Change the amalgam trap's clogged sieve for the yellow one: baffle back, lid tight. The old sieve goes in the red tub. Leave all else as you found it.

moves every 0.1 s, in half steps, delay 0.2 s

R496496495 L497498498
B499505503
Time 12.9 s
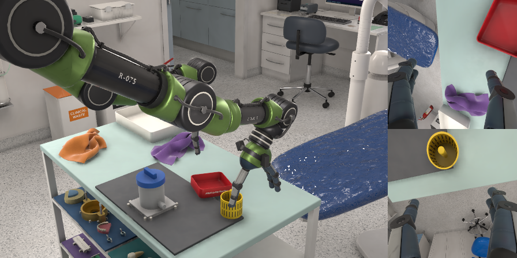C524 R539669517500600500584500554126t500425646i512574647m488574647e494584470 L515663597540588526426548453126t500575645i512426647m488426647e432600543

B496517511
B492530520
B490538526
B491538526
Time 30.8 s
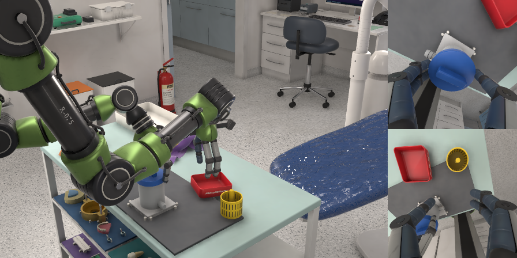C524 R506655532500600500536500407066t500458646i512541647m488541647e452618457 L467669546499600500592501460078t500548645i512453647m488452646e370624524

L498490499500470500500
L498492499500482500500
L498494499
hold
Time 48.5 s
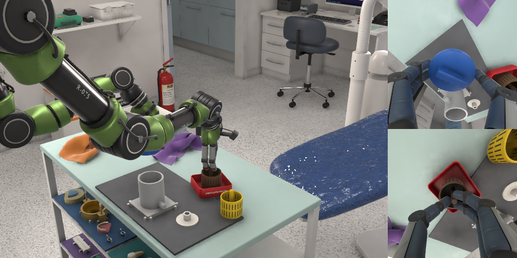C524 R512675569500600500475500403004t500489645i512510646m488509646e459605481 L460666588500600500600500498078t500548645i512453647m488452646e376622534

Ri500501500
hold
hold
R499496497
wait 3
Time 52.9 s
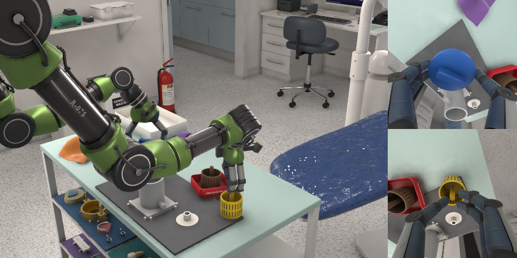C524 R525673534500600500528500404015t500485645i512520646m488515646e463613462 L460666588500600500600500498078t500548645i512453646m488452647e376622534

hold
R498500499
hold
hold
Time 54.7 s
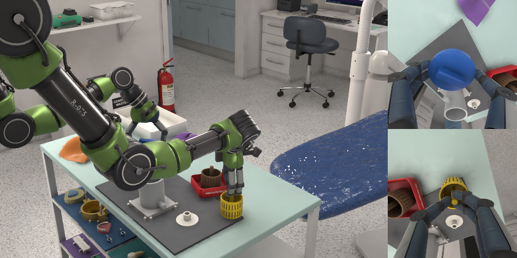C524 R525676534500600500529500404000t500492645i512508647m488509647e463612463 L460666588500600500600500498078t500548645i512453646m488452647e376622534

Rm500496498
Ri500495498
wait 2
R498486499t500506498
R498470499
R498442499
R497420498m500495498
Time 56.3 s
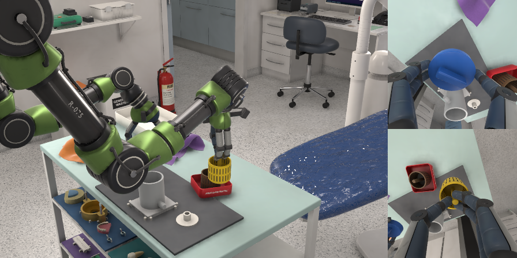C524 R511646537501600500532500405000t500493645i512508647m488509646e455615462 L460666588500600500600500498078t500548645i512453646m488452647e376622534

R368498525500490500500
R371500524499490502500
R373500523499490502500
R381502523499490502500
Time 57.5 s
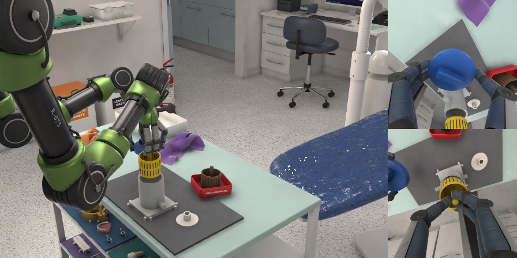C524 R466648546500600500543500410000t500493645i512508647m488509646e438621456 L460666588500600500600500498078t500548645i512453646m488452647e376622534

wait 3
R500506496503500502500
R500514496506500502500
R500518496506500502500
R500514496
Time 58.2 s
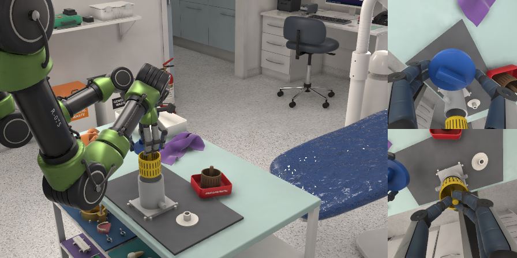C524 R466648546500600501543500410000t500493645i512508647m488509646e438621456 L460666588500600500600500498078t500548645i512453646m488452647e376622534

R499512497
R499510497
R499510497
R499508497498500499500
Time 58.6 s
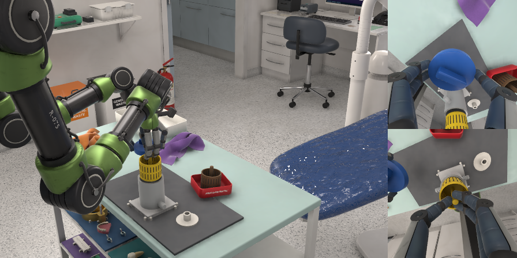C524 R467651545499600503543503410000t500493645i512508647m488509646e437622454 L460666588500600500600500498078t500548645i512453646m488452647e376622534

R497510501495500497500
R495512504492500495500
R493516507487500494500
R493518507487500494500
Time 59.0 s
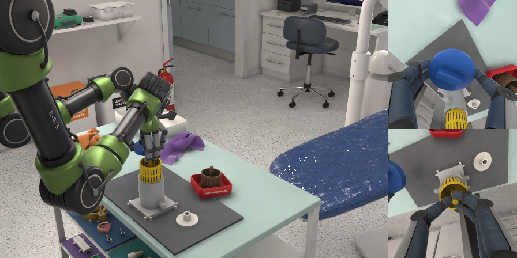C524 R467653545500600502543502410000t500493645i512508647m488509646e437622454 L460666588500600500600500498078t500548645i512453646m488452647e376622534

R496512507491500496500
R499504502495500497500
hold
R498498496
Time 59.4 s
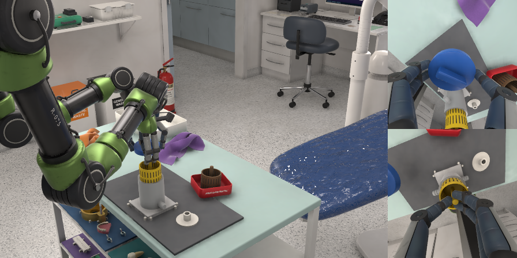C524 R466656547503600494543493410000t500493645i512508647m488509646e438621458 L460666588500600500600500498078t500548645i512453646m488452647e376622534

hold
hold
hold
R498500499
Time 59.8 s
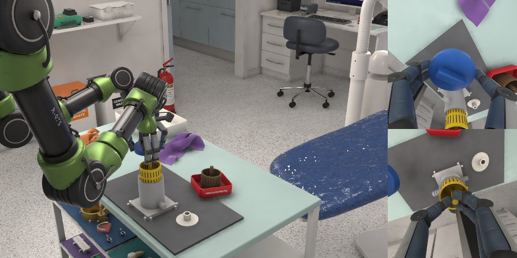C524 R466656547504600494543493410000t500493645i512508647m488509646e437621458 L460666588500600500600500498078t500548645i512453646m488452647e376622534

R498502499
hold
hold
R499498497
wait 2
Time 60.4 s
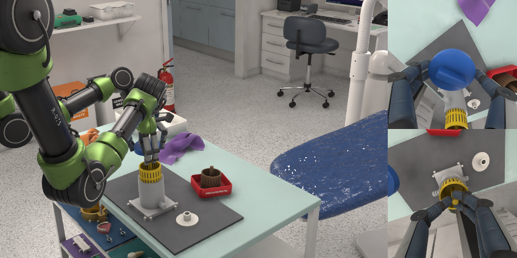C524 R466656547504600494543493410000t500493645i512508647m488509646e437621458 L460666588500600500600500498078t500548645i512453646m488452647e376622534

R499512497
R499528497
R499546497 Lm500515499
R498554499
R499556497
R499550497502500501500
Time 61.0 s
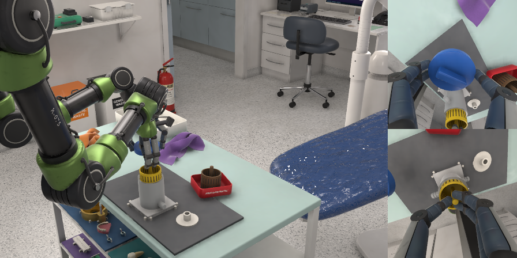C524 R466661547504600494543493410000t500493645i512508647m488509646e437621457 L460666588500600500600500498078t500548645i512453646m488452647e376622534

R499538497503500502500
R499528497505500503500
hold
R499506497
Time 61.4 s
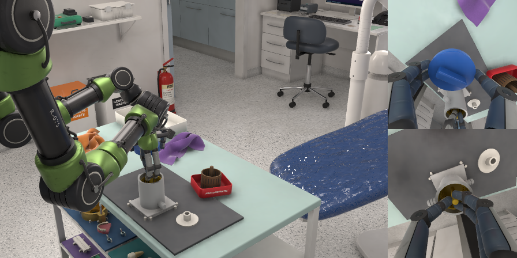C524 R466670547503600494543493410000t500493645i512508647m488509646e437621456 L460666588500600500600500498078t500548645i512453646m488452647e376622534

hold
hold
R499498497502500501500t500505498i500496498m500496498
R499496497503500502500t500499499i500500499m500500499
R500494496505500503500t500493500i500506500m500505500
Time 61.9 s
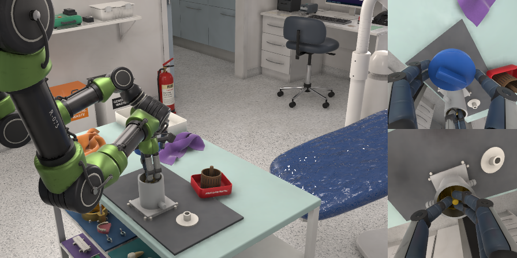C524 R466672547502600496543495410000t500493645i512508647m488509646e437622455 L460666588500600500600500498078t500548645i512453646m488452647e376622534

R502492494506500502500t500492500i500507500m500506500
R500492493t500492501i500507501m500506501
R499494494503500502500t500496500i500505500
Rt500499500i500502500
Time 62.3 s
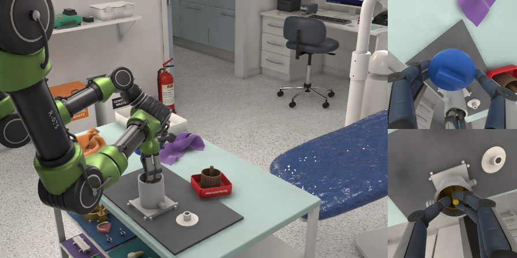C524 R466671547501600498543498410008t500487645i512512646m488512646e436622454 L460666588500600500600500498078t500548645i512453646m488452647e376622534

R499498497502500501500m500500499
Rm500500499
R499498497
hold
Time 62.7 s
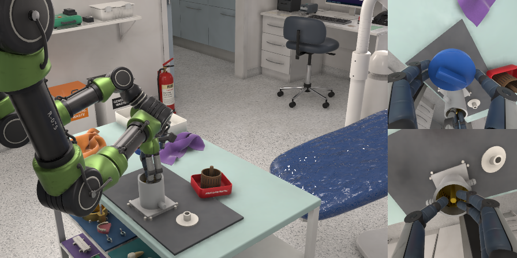C524 R466671546500600500543500410015t500484645i512516646m488515646e436622453 L460666588500600500600500498078t500548645i512453646m488452647e376622534

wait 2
R499484497t500495500i500505500m500505500
R499470497i500506500
R502450497i500504500
R511444490
R539452468
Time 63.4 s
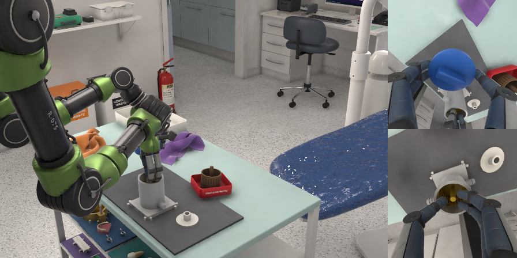C524 R466668546500600500543500410021t500481645i512519646m488519646e436622453 L460666588500600500600500498078t500548645i512453646m488452647e376622534

R571470445
R592488426
R601502420
R594524425
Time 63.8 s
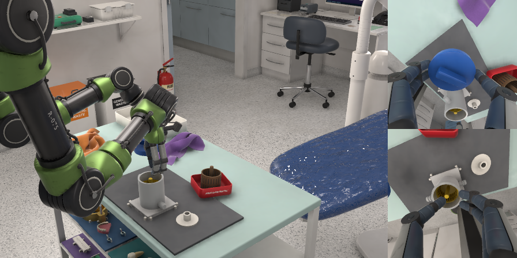C524 R472660542500600500543500410024t500479645i512520646m488520646e438622452 L460666588500600500600500498078t500548645i512453646m488452647e376622534

R579548436
R549576458
R524590477
R506584490
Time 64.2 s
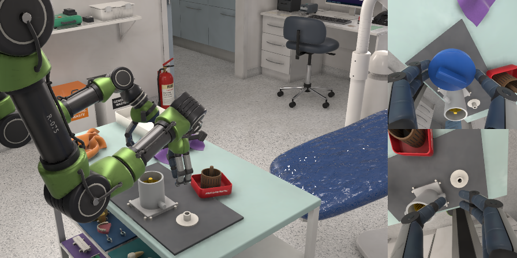C524 R489664529499600500543501410024t500479645i512520646m488520646e441622449 L460666588500600500600500498078t500548645i512453646m488452647e376622534

R500566496
R498538499
hold
hold
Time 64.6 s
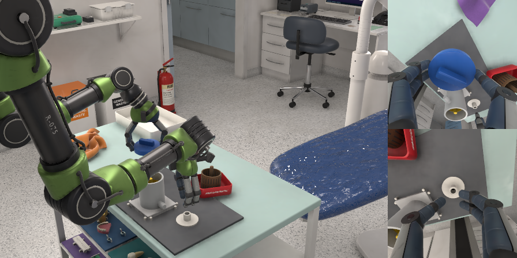C524 R492678527499600500543500410024t500479645i512520646m488520646e441622448 L460666588500600500600500498078t500548645i512453646m488452647e376622534

hold
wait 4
R499510497
R501524498
R502532497
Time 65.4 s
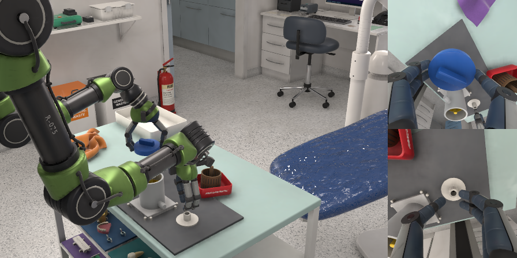C524 R492681527500600500543500410024t500479645i512520646m488520646e441623448 L460666588500600500600500498078t500548645i512453646m488452647e376622534

R499534497
R499532497
R498528499
hold
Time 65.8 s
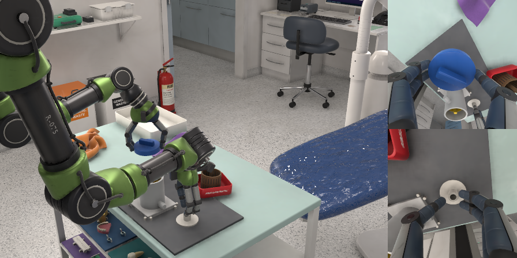C524 R493686527500600500543500410024t500479645i512520646m488520646e441622448 L460666588500600500600500498078t500548645i512453646m488452647e376622534

R498506499
hold
hold
Rt500504500i500495500m500496500
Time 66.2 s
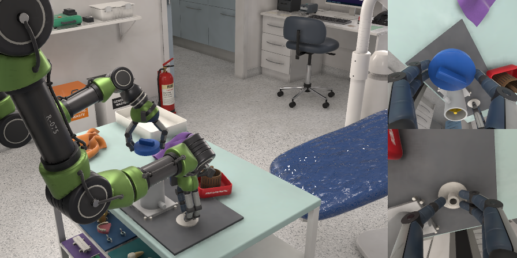C524 R493689527500600500543500410024t500479645i512520646m488520646e441622448 L460666588500600500600500498078t500548645i512453646m488452647e376622534

hold
Rt500504500i500495500
Rt500504500i500495500m500496500
Rt500504500i500495500
Rt500499500i500495500m500496500
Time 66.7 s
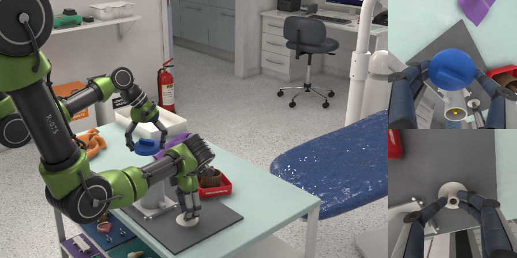C524 R493689527500600500543500410017t500483645i512516647m488517646e441622448 L460666588500600500600500498078t500548645i512453646m488452647e376622534

Rt500501500i500499500m500499500
Rt500505498i500497498m500497499
Rt500510496i500495497m500496498
Rt500510496i500494497m500495498
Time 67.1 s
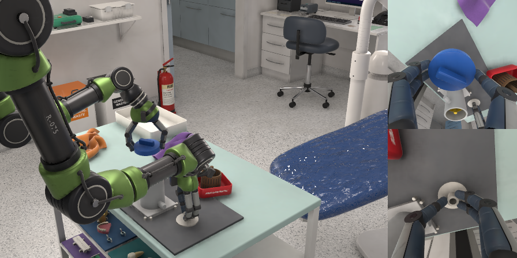C524 R493689527500600500543500410014t500483646i512513647m488515646e441622448 L460666588500600500600500498078t500548645i512453646m488452647e376622534

Ri500493498m500494498
hold
hold
hold
R499486497
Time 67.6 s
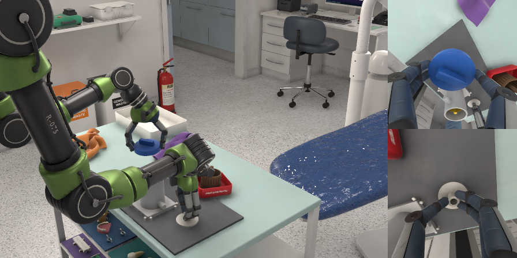C524 R493689527500600500543500410011t500485644i512513646m488515646e441622448 L460666588500600500600500498078t500548645i512453646m488452647e376622534

R498468499
R498438499
R498410499
R498386499
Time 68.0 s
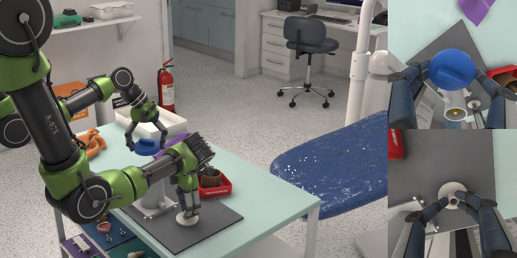C524 R493687527500600500543500410011t500486644i512513647m488515646e441622448 L460666588500600500600500498078t500548645i512453646m488452647e376622534

R494376501
R479382515
R454400530
R427438551
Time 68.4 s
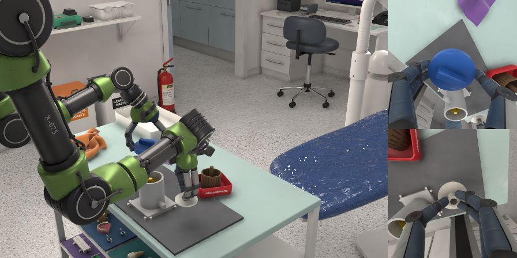C524 R493669527500600500543500410011t500486644i512513647m488515646e441622448 L460666588500600500600500498078t500548645i512453646m488452647e376622534

R406472568
R396496576
R400506574
R424518556
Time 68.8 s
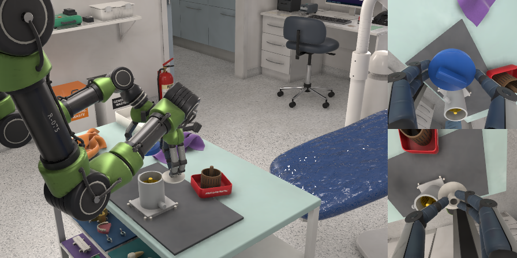C524 R480657536500600500543500410011t500486644i512513647m488515646e439622452 L460666588500600500600500498078t500548645i512453646m488452647e376622534

R448524536
R476520515
R490510505
R497504498
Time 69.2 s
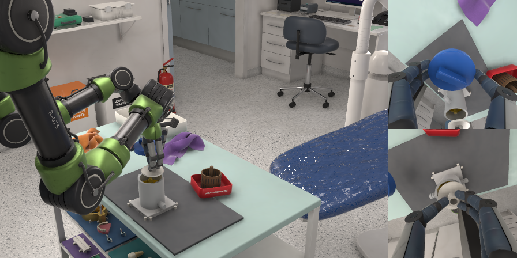C524 R467659545500600499543499410011t500486644i512513647m488515646e437622454 L460666588500600500600500498078t500548645i512453646m488452647e376622534

hold
hold
hold
Li500515500
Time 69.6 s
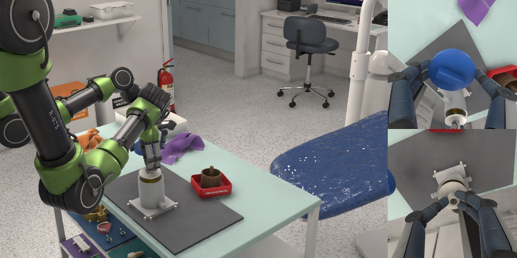C524 R466661546500600500543500410011t500486644i512513647m488515646e437622454 L460666588500600500600500498078t500548645i512453646m488452647e376622534

hold
hold
R500502496509502501500t500507498i500492497m500493498
R500508496515502503500
R500512496
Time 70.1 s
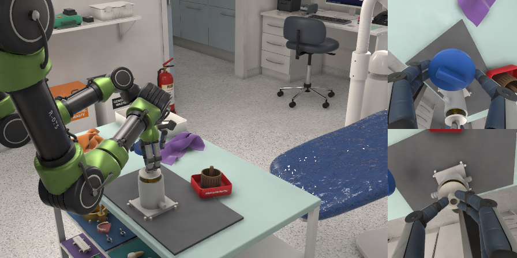C524 R466661546500600500543500410011t500486644i512513647m488515646e437622454 L460666588500600500600500498078t500548645i512453646m488452647e376622534

R500514496
R499512497
R501510498
R501510498
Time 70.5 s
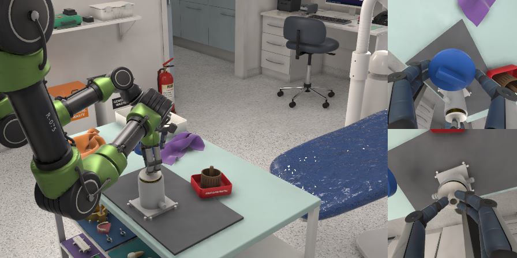C524 R466663546499600506543506410011t500485645i512512646m488514646e436623451 L460666588500600500600500498078t500548645i512453646m488452647e376622534

R499508497
R497508498495500497500
R497508501490500494500
R496512502485500493500
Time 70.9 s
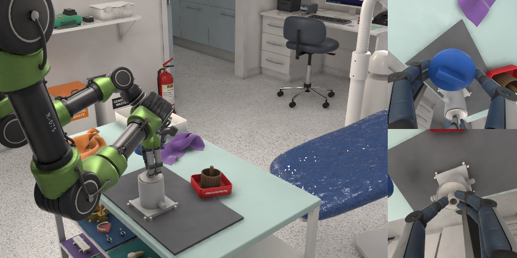C524 R467665546499600506543506410011t500485645i512512646m488514646e436623450 L460666588500600500600500498078t500548645i512453646m488452647e376622534

R498516503485500493500
R499520502489500495500
R499522502492498497500
R502522501t500505498m500491496
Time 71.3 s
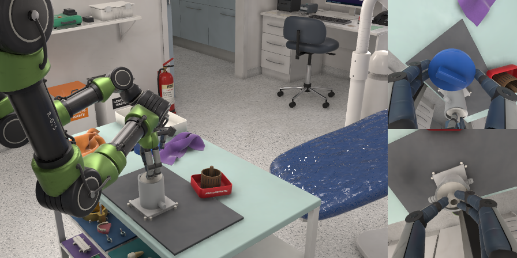C524 R466666546502600499543498410011t500486644i512512646m488515647e436622453 L460666588500600500600500498078t500548645i512453646m488452647e376622534

R502520501498500499500
hold
hold
hold
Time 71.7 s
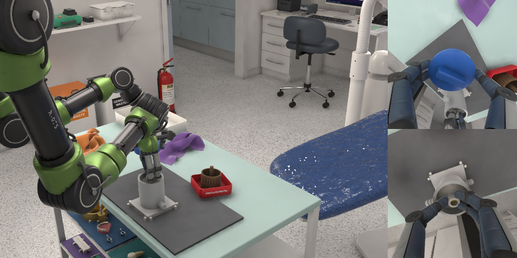C524 R466670546503600495543494410011t500485645i512512646m488515646e436622454 L460666588500600500600500498078t500548645i512453646m488452647e376622534

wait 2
Rt500506498i500496498m500495498
R500496500t500502500i500499500m500498500
Rt500499500i500501500m500501500
R501494498t500498500i500502500m500502500
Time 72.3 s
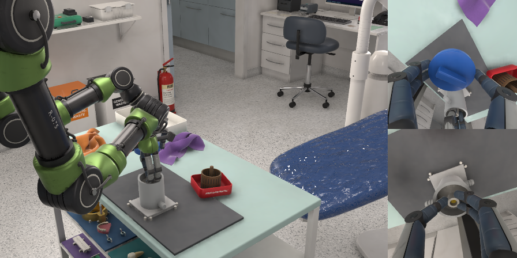C524 R466671546504600496543494410011t500485645i512511646m488514645e436622454 L460666588500600500600500498078t500548645i512453646m488452647e376622534

Rt500498500
R499496497m500501500
Ri500501500
hold
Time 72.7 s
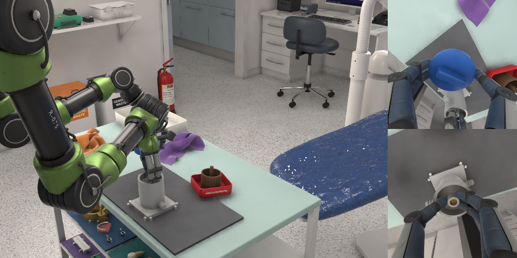C524 R466670546504600496543495410015t500483645i512514646m488517646e436622454 L460666588500600500600500498078t500548645i512453646m488452647e376622534

hold
Rm500499500
Ri500503500m500500501
Rt500499500m500501501
Ri500503500
Rm500501500
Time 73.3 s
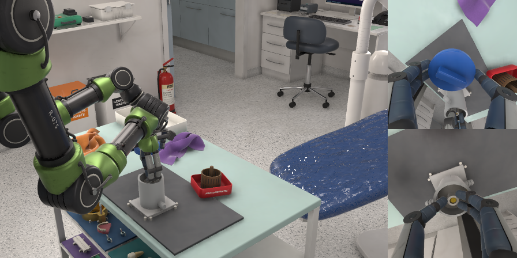C524 R466670546504600496543495410016t500482645i512515646m488517646e436622454 L460666588500600500600500498078t500548645i512453646m488452647e376622534

hold
R498496499t500495500i500505500m500504500
R498482499t500487500i500513500m500513500
R499466497t500476500i500520500m500520500
R508444495t500466499i500525500m500526500
